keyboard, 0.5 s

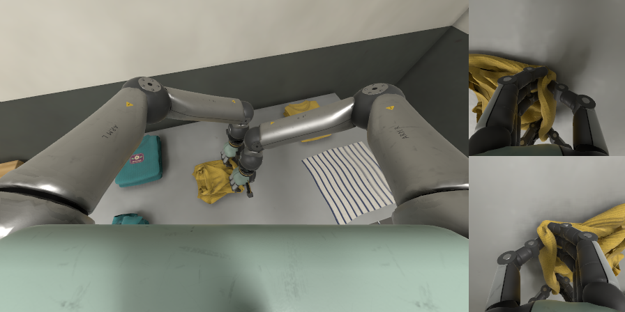R 26 718 261, -12 99 -3, -96 -13 -26, 6, tips 0 -9 141, 23 10 144, 0 14 146, -23 10 145. L -14 719 384, -12 99 -4, 96 13 26, 7, tips 0 8 141, 23 -8 144, 0 -17 147, -23 -10 145. Base. Head 0 60. Camera 1548, 0 87 49, 100 0 0

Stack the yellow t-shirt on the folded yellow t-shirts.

R> a6 r30 s1 l3 x6 index 0 -1 0 ring 0 -1 -1 L> a5 r31 s1 i1 l3 x7 index 0 -1 1
